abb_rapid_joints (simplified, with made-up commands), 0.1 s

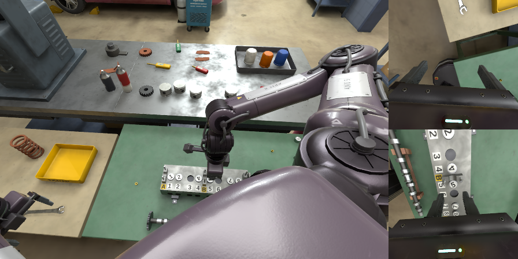R joints 75 71 -107 131 -68 -24 -84, 284 -251 170, 0 0 -100, 77 -64 0, 40. L joints 12 -5 22 98 -28 -110 36, 479 305 182, 0 0 -100, 50 -87 0, 110. Torso joints 834. Base. Head -36 54. Camera 114 -44 790, 47 -35 -81, -59 -81 0
T_ROB_R: MoveAbsJ [74.6,70.7,-107.2,131.1,-68.2,-24.3,-83.5], v10, fine, tool0;
T_ROB_R: g_MoveTo 40.0;
T_ROB_L: MoveAbsJ [12.0,-5.4,22.1,98.4,-28.2,-109.8,35.7], v10, fine, tool0;
T_ROB_L: g_MoveTo 110.0;
Set_torso [833.7];
Set_base [0.0,0.0,0.0];
Set_head [-36.0,54.0];

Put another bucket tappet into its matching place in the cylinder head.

T_ROB_R: MoveAbsJ [74.5,71.3,-107.3,131.2,-67.9,-24.4,-84.0], v30, fine, tool0;
T_ROB_L: MoveAbsJ [11.8,-5.5,21.9,98.9,-28.2,-109.9,35.9], v20, fine, tool0;
Set_base [-2.8,-5.3,-0.6];
